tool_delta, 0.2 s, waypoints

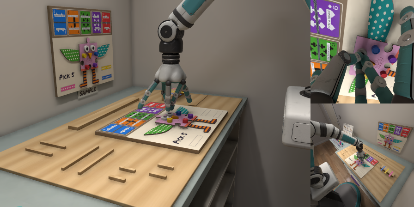R 51 273 952, 0 100 0, 42 0 -91, 0, tips 0 -11 147, 98 -32 141, 5 -1 148, -7 1 149, -98 -32 141. Base. Camera 336, 0 27 96, 100 0 0

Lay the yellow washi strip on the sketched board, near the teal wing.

R500500500t500508496i498500501m495498498r507496497l503500501 B500500500
